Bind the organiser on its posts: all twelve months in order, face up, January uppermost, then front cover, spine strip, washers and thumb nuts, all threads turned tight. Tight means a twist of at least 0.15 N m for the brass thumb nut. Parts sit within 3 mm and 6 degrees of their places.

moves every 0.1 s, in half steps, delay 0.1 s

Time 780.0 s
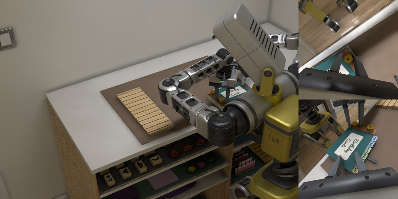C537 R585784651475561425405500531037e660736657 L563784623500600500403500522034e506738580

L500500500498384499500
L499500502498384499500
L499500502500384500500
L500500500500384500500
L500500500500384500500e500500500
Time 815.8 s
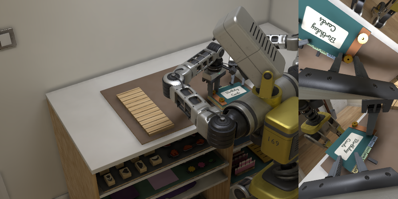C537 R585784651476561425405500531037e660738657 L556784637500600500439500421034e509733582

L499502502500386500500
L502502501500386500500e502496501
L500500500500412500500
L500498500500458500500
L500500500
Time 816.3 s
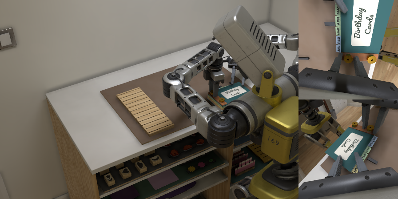C537 R585784651476561425405500531037e660737657 L556784638500600500534500406034e510733583

hold
L499500502500500500500
L499500502500500500482
hold
hold
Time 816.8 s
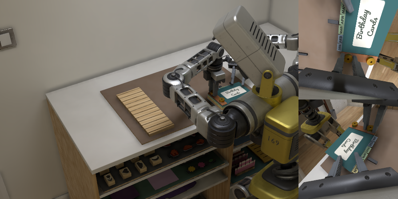C537 R585784651476561425405500531037e660737657 L556784638500600500539500408024e509733582

hold
L500500500500526500500
L500500500500572500500
L500500500500602500500e500498500
L500500500500612500500
L500500500500614500500
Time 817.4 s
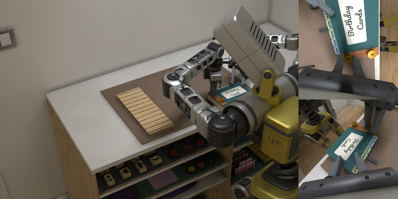C537 R585784651476561425405500531037e660738657 L556784638500600500493500400024e509733582

L500500500500614500500
L500500500500614500500e500496500
L502500501500614500500
L502500501500614500500
L500500500500614500500
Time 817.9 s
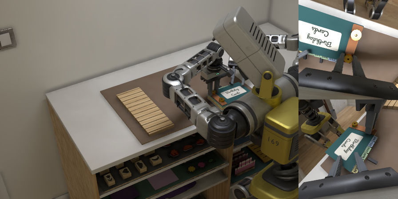C537 R585784651476561425405500531037e660738657 L556784638500600500409500459024e509733582

L500500500499614502500e502498501
L500500500499614502500
L502500501500614500500
L502500501500614500500
L502500501500614500500e502494501
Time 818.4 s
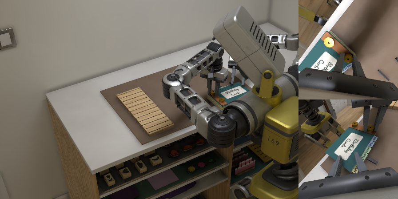C537 R585784651476561425405500531037e660737657 L556784637500600500421500561024e509734583

L502500501500614500500
L500500500500614500500
L500500500500614500500
L502500501500614500500
L502500501500614500500e502494501
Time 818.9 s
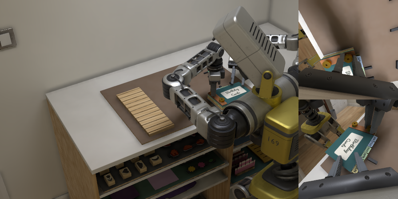C537 R585784651476561425405500531037e660738657 L556784638500600500516500599024e509734583

L502500501500614500500
L500500500500614500500
L500500500500614500500
L500500500500614500500e500496500
L500500500500614500500
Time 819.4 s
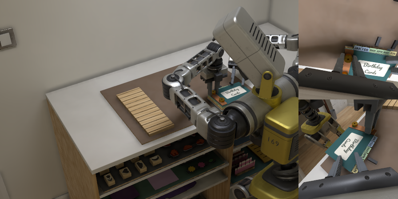C537 R585784651476561425405500531037e660738657 L556784638500600500595500532024e509735582

L500500500500614500500
L500500500500588500500
L500500500500542500500
hold
hold
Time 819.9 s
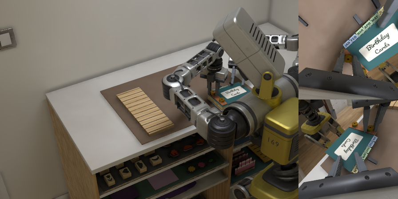C537 R585784651476561425405500531037e660738657 L556784638500600500588500452024e509735582

L500500500500500500510
hold
hold
hold
L499500502499492502500
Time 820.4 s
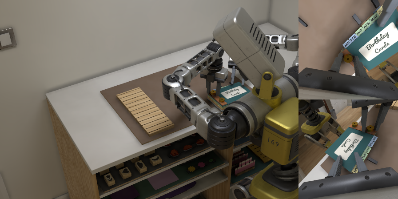C537 R585784651476561425405500531037e660738657 L556784637500600500587500451034e509735582

L499500502499452502500
L502500501500410500500
L500500500501390498500
L500500500500386500500e500496500
L500502500500386500500
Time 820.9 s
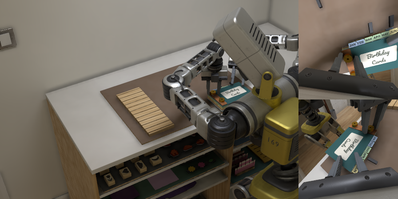C537 R585784651476561425405500531037e660738657 L556784638500600500600500506034e509735583

L500500500500386500500
L499500502500386500500e502494501
L499500502500386500500
L500500500500386500500
L500502500500386500500
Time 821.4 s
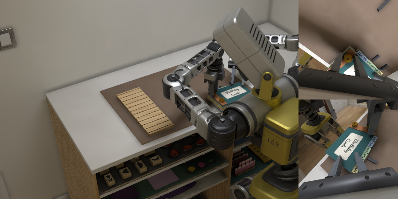C537 R585784651476561425405500531037e660739657 L556784638500600500542500591034e510734583

L500502500500386500500e500498500
L502500501500388500500
L499500502500388500500
L500502500500386500500e500500500
L500500500500386500500
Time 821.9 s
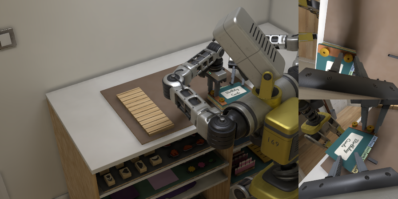C537 R585784651476561425405500531037e660738657 L556784638500600500440500580034e510734583

L500500500501386498500e498492499
L500500500501386498500
L499500502500386500500
L501500503498386499500
L500500500500386500500
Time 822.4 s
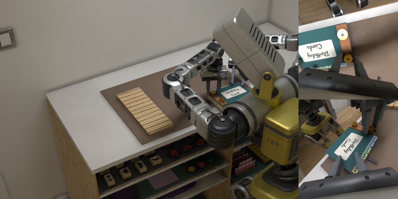C537 R585784651476561425405500531037e660738657 L556784638500600500401500484034e509733582

L500500500500386500500e500494500
L500502500500386500500
L500502500500386500500
L500500500500386500500e500498500
L499500502500386500500
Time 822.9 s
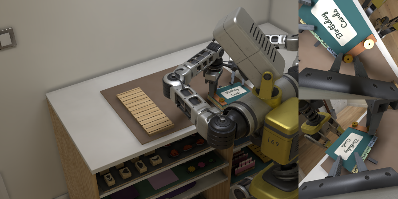C537 R585784651476561425405500531037e660738657 L556784637500600500468500405034e510733583

L499500502500394500500
L500500500500434500500
hold
hold
hold
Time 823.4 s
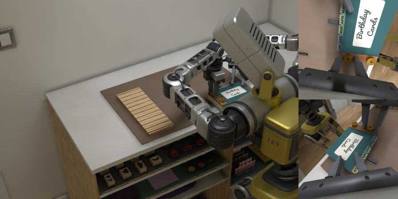C537 R585784651476561425405500531037e660738657 L556784638500600500539500408034e510733583

L502500501500500500483
hold
hold
hold
L500500500500526500500e500496500
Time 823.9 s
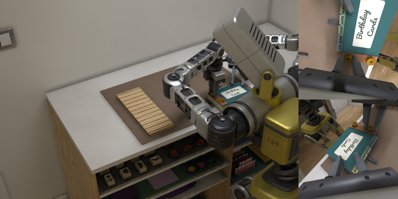C537 R585784651476561425405500531037e660738657 L556784638500600500539500408024e510733583

L500500500500572500492
L500500500500604500500
L500500500500612500500e500496500
L500500500500614500500
L500500500500614500500
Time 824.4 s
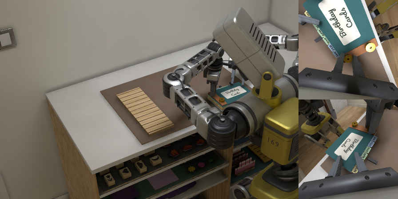C537 R585784651476561425405500531037e660738657 L556784637500600500462500407024e510733583

L500500500500614500500
L499500502500614500500
L501500503500614500500e502496501
L501500503500612500500
L502500501500614500500
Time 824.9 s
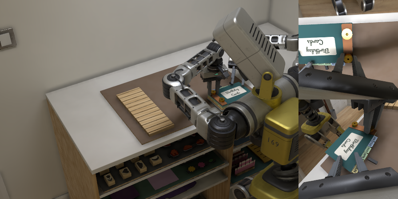C537 R585784651476561425405500531037e660738657 L556784637500600500401500490024e509734582

L502500501500614500500
L502500501500614500500e500500500
L502500501500614500500
L502500501500614500500
L502500501500614500500
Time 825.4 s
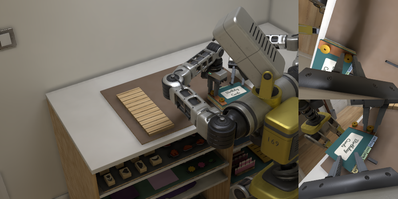C537 R585784651476561425405500531037e660738657 L556784637500600500444500583024e509734582

L502500501500614500500e502496501
L502500501500614500500
L502500501500614500500
L502500501500614500500
L502500501500614500500e502496501
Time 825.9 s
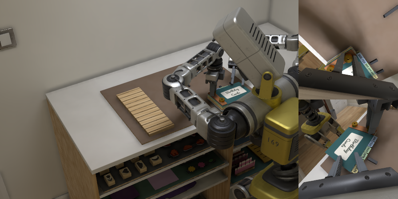C537 R585784651476561425405500531037e660738657 L556784638500600500546500589024e509735583

L500500500500614500500
L499500502502614501500
L499500502500616500500
L501500503500616500500e502496501
L502500501500616500500
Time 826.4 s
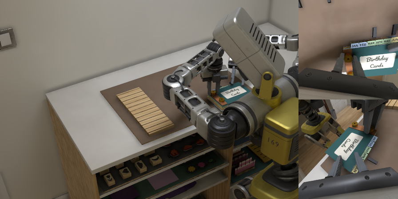C537 R585784651476561425405500531037e660738657 L556784638500600500600500501025e510735583

L501500498500590500500
L500500500500544500500
hold
hold
R500500500500500500500
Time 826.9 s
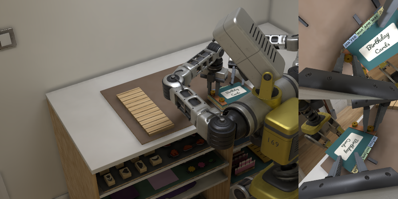C537 R585784651476561425405500531037e660738657 L556784638500600500588500452024e510735583

hold
hold
hold
R500502500500500500508 L500500500500500500521
hold
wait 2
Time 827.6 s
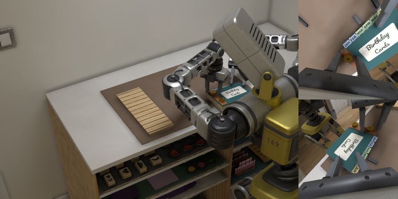C537 R585784651476561425405500531045e660738657 L556784638500600500588500452045e510735583

hold
R500498500 L500498500
R500494500503500499500 L500496500
R496478500502500501500 L500490500500498500500
R491460500498498503500 L500484500500494500500
R480442498497498505500 L498476496500486500500
R467430497497498505500 L492468493500476500500
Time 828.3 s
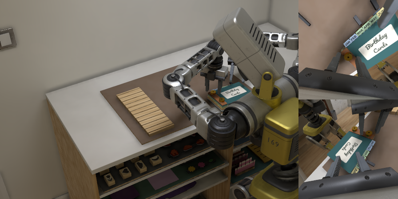C537 R584777651475561424405499530045e660737657 L556781637500600500589500455045e510734583

R460424498 L480466482500470500500
R459428500502500497500 L469468466500466500500
R468446500503502495500 L457470455500464500500
R479464500503502495500e482478504 L451472449500464500500
R491482500502502497500 L450474446500466500500
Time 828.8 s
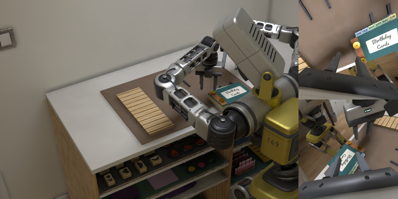C537 R574760651476562425405499530045e652733659 L548772629500600501599500484045e502730577

L448474445500466500500e448484450
L447474447498464499500e450468442
L447474447498464499500e456464440
L449474448498466499500e460474441
L454476451498468499500
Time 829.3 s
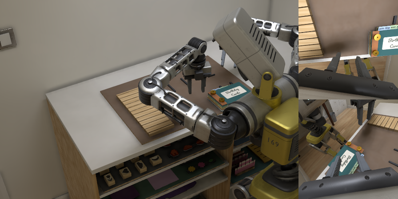C537 R574758651476562426405500531045e651731660 L533765614500600501598500518045e488724563

L466482462499476502500
L477488476499484502500
L488494489
hold
hold
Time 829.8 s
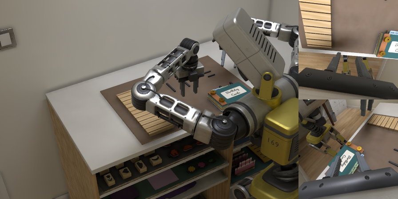C537 R574758651476562426405500531045e651731660 L526761607500600500594500534045e481722553

hold
hold
hold
hold
hold
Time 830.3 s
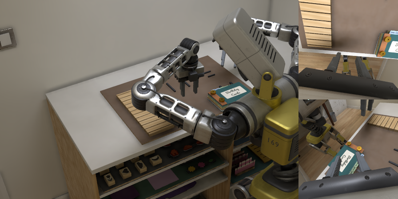C537 R574758651476562426405500531045e651731660 L526761607500600500594500534045e482722553

hold
hold
hold
hold
hold
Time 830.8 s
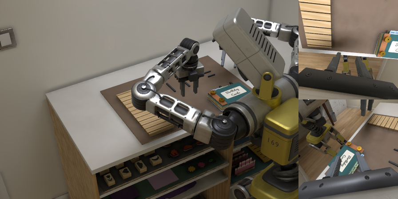C537 R574758651476562426405500531045e651731660 L526761607500600500594500534045e481722553

done
